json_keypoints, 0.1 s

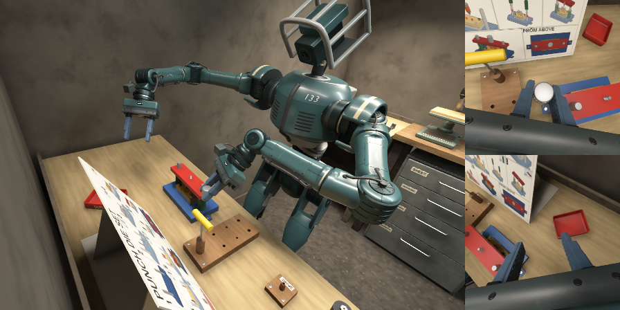R 580 -256 212, 41 48 -78, 76 -65 0, 58. L 501 33 145, 59 -25 -77, -38 -92 0, 26. Base. Camera 832 463 594, -60 -62 -50, -76 64 11
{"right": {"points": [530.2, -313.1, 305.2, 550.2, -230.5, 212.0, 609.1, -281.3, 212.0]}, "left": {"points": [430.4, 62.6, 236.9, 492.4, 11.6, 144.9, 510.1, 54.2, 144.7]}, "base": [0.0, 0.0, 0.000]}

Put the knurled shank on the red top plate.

{"right": {"points": [530.1, -313.3, 305.0, 550.1, -230.6, 211.9, 609.0, -281.4, 211.9]}, "left": {"points": [419.9, 18.1, 247.6, 485.2, -24.9, 156.0, 493.9, -6.6, 155.8]}}
